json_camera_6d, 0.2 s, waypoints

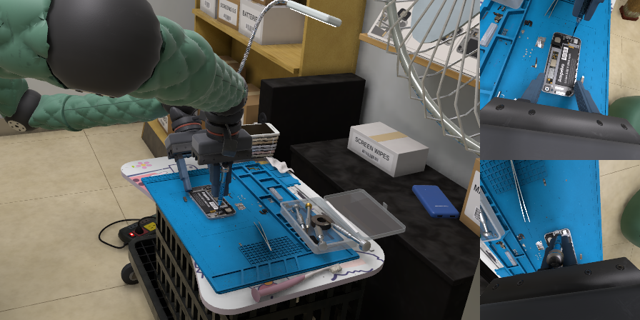R -41 60 1137, -6 90 43, -92 12 -38, 10. L -87 53 1257, 25 94 -22, -89 14 -43, 56. Base. Camera 618, 6 -90 -43
{"right": {"position": [-0.041, 0.060, 1.137], "rotation": [0.393, 0.419, -0.818, -0.917, 0.121, -0.379], "gripper": 0.010}, "left": {"position": [-0.087, 0.053, 1.257], "rotation": [0.373, -0.305, -0.876, -0.893, 0.138, -0.429], "gripper": 0.056}, "base": [0.000, 0.000, 0.000]}

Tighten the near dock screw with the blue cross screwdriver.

{"right": {"position": [-0.039, 0.059, 1.138], "rotation": [0.907, 0.230, -0.353, -0.417, 0.369, -0.830], "gripper": 0.000}, "left": {"position": [-0.087, 0.055, 1.258], "rotation": [0.375, -0.301, -0.877, -0.892, 0.140, -0.430], "gripper": 0.057}, "base": [0.000, 0.000, 0.000]}
